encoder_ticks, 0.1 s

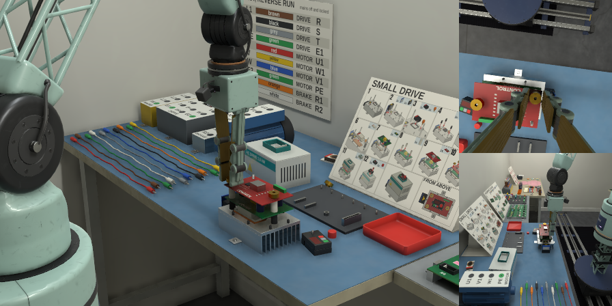R joints -24 38 122 0 20 -155, 612 258 143, 0 0 -100, 2 100 0, 29. Torso joints 191. Base. Camera -235 -977 734, 53 78 -34, 82 -57 -3
1776,2476,3438,2047,2279,288,29,191,0,0,2048

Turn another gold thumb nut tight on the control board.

1776,2476,3438,2048,2278,287,15,191,0,0,2048
